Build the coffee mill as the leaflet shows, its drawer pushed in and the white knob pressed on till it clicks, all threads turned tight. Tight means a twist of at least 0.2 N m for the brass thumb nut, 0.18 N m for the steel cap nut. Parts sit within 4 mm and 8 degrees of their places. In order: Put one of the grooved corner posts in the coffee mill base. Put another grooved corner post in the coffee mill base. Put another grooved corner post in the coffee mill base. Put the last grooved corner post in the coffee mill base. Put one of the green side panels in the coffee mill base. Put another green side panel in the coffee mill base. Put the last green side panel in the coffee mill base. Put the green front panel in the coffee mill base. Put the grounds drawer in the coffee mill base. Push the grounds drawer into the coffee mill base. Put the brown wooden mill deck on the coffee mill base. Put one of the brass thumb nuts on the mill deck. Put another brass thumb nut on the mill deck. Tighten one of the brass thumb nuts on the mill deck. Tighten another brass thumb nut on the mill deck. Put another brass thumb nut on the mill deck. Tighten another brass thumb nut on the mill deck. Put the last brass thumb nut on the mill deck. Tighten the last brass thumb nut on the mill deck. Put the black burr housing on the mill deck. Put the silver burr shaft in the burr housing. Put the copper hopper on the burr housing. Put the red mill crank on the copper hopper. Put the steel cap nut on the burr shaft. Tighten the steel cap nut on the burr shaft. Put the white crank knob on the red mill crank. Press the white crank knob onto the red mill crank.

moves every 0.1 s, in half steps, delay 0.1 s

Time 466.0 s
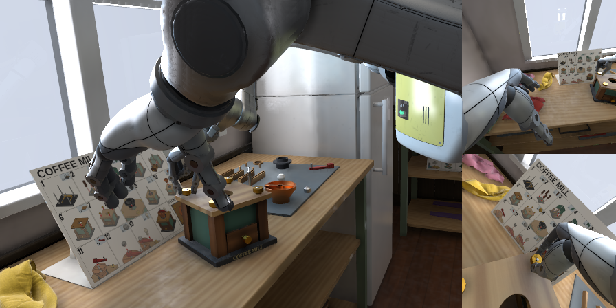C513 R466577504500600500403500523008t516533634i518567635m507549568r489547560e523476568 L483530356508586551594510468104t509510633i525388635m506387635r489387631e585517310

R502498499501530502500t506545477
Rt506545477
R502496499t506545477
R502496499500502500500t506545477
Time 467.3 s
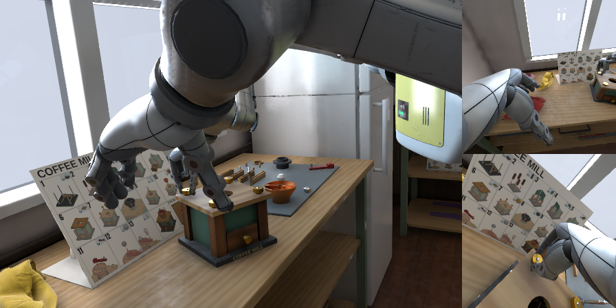C513 R466577504500600500421500562009t516533634i518568635m507549568r489547560e517477557 L483530356508586551594510468104t509510633i525388635m506387635r489387631e585517310

Rt507545477
Rt507544477
Rt507544477
R502496503t507544477
Rt507545477
Rt507545477
Rt507545477
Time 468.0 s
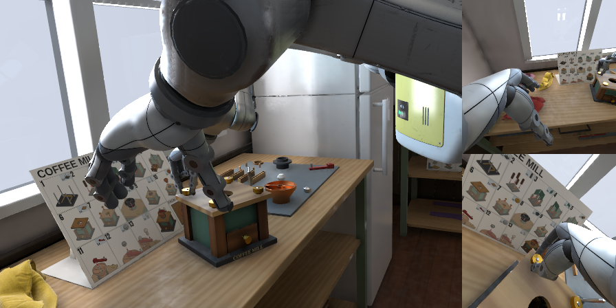C513 R466577504500600500422500562009t516533634i519567635m507549568r489547560e517477557 L483530356508586551594510468104t509510633i525388635m506387635r489387631e585517310

Rt507545477
Rt506541480i506460478
Rt503520494i502480493
Rt500499500i499500500
Ri500501500
Ri500501500
Rt500501500i500501500
Rt500499499i500501499
Rt499495499i499505499m500499502r500499502
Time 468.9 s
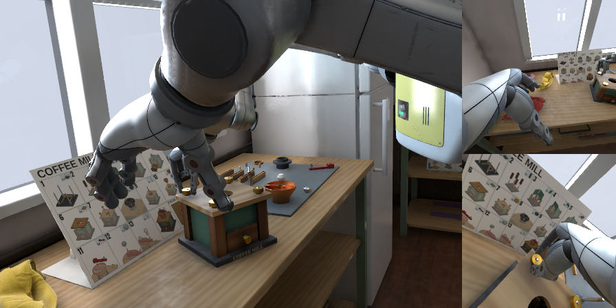C513 R467576504500600500422500563013t515530634i518570636m507549568r489547560e517477557 L483530356508586551594510468104t509510633i525388635m506387635r489387631e585517310

Rt499493499i499508499m500499506r500498505
Rt499496500i498506500m500498508r500497507
Ri499501501m500499508r500498507
Rt500501501m500500506r500499505
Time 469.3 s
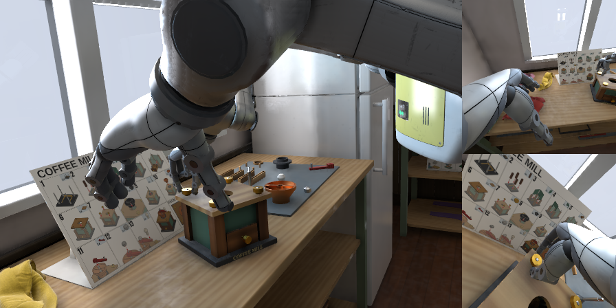C513 R467576504500600500422500563021t514524633i517577635m507547573r489544565e517477557 L483530356508586551594510468104t509510633i525388635m506387635r489387631e585517310

R501498502i500498500r500500503
Rr500500502
R502496503m499500501
R504484502e502486496
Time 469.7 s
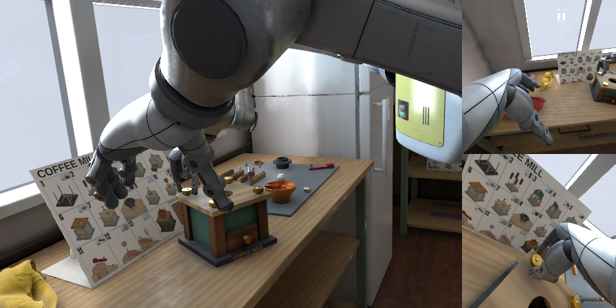C513 R466576504500600500422500563020t514525634i517576635m507547579r489544571e517477557 L483530356508586551594510468104t509510633i525388635m506387635r489387631e585517310

R506464498498498501500m500500501e507474500
R517456479500486500500e508470497
R533462456500468500500e507476496
R545478438500456500500e502488492
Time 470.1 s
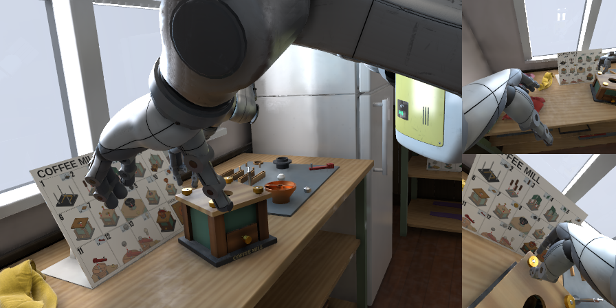C513 R468571502500600500420500560020t514525634i517576635m507547580r489544571e519472557 L483530356508586551594510468104t509510633i525388635m506387635r489387631e585517310

R553496431500452500500e495500489
R553506428500450500500e491504482
R552508430499450498500
R545506441499458498500
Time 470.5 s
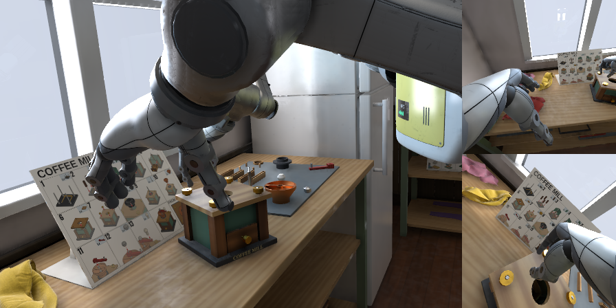C513 R478569488500600501404499529020t514525634i517576635m507547580r489544571e518470554 L483530356508586551594510468104t509510633i525388635m506387635r489387631e585517310

R535504455497468499500
R523502473497480499500
hold
hold
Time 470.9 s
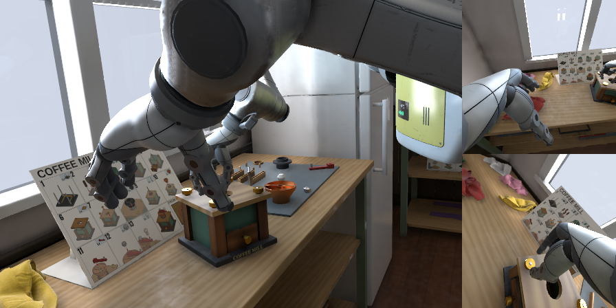C513 R485570477500600501400500505020t514525634i517576635m507547580r489544571e517472552 L483530356508586551594510468104t509510633i525388635m506387635r489387631e585517310

hold
R502500503500500500500
hold
hold
R502502503
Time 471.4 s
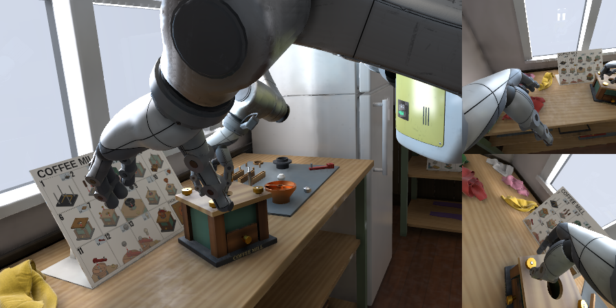C513 R485570477500600500400500504020t514525634i517576635m507547580r489544571e517472552 L483530356508586551594510468104t509510633i525388635m506387635r489387631e585517310

hold
hold
R501498502
hold
R503502501
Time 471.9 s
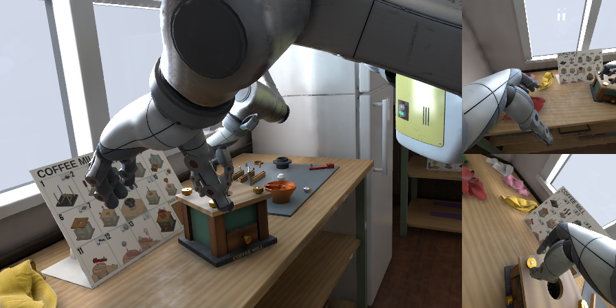C513 R485570477500600500400500504020t514525634i517576635m507547580r489544571e517473553 L483530356508586551594510468104t509510633i525388635m506387635r489387631e585517310

R504512502
R504522502
R501526502e491520494
R501522502e493514493
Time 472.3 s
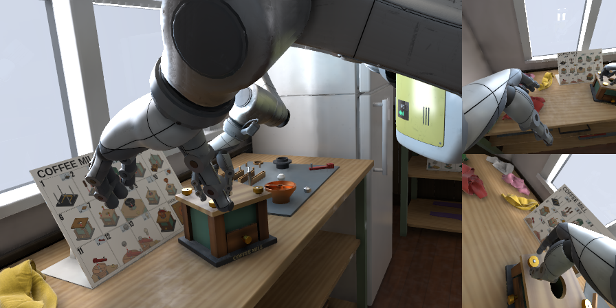C513 R486574477500600500400500504020t514525634i517576635m507547580r489544571e516475552 L483530356508586551594510468104t509510633i525388635m506387635r489387631e585517310

R504512502
hold
hold
hold
hold
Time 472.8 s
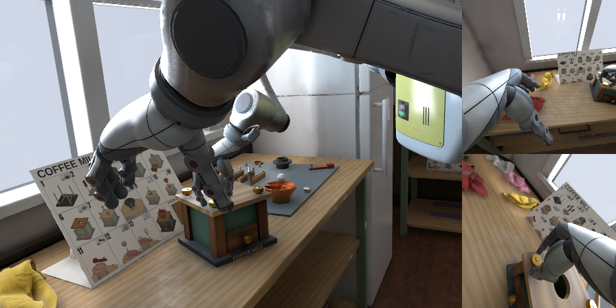C513 R486576477500600500400500504020t514525634i517576635m507547580r489544571e515477551 L483530356508586551594510468104t509510633i525388635m506387635r489387631e585517310

hold
R500498500
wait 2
Rt500502500
Rt501505500i500496500
Rt501506500i500495500
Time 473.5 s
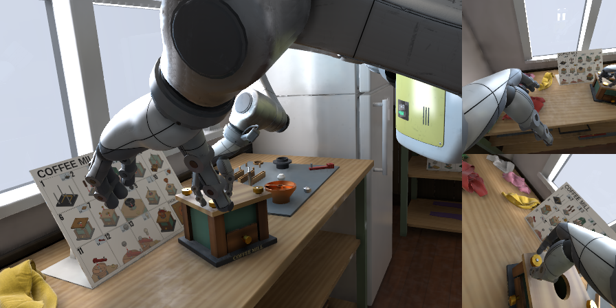C513 R485576477500600500400500504019t514526634i517576635m507547580r489544571e515477551 L483530356508586551594510468104t509510633i525388635m506387635r489387631e585517310

Rt501505500i500495500
Rt501505500i500495500
Rt500499500i500495500
Ri500495500
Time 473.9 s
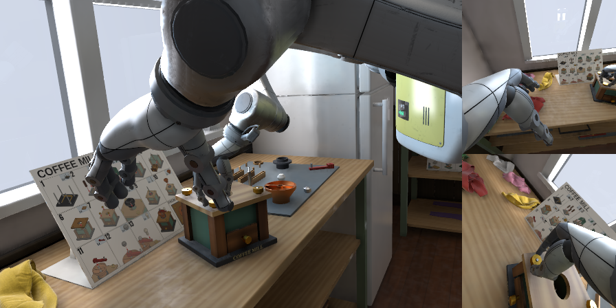C513 R485576477500600500400500504011t515531635i517570636m507547580r489544571e515477551 L483530356508586551594510468104t509510633i525388635m506387635r489387631e585517310

Rt501514496i501488496m500500499r500500499
Rt504532488i505472488m500500497r500500497
R504498502t506546478i508460477m500500496
Rt506546477i509459476r500500497
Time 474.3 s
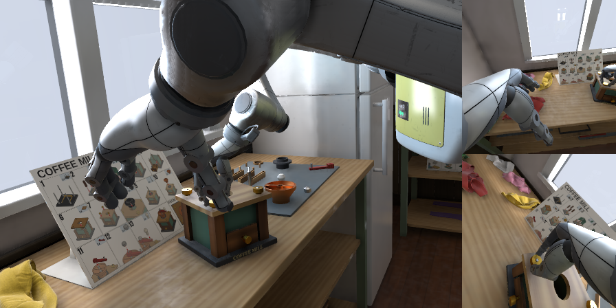C513 R485576477500600500400500504009t515532634i517567635m507547579r489544570e515477551 L483530356508586551594510468104t509510633i525388635m506387635r489387631e585517310

R501498502500506500500t506546477m500500497r500500497
R501498502500514500500t506545477i509458476m500500497r500500497
R501500502500526500500t506545477m500500497r500500497
R501500502500536500500t506545477m500500497r500501497
